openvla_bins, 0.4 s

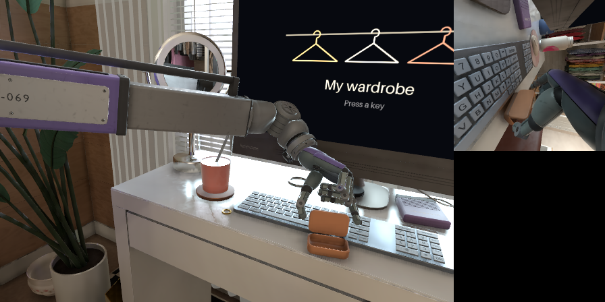R 198 125 557, -18 91 -38, 96 7 -28, 54, tips 15 -2 122, 15 97 121, 7 36 85, -8 30 76, -18 32 68. Camera 335, 2 -95 -30

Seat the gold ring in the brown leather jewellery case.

128 110 122 128 128 128 148 128 128 128 128 128 128 128 128 129 128 129 130 128 128 129
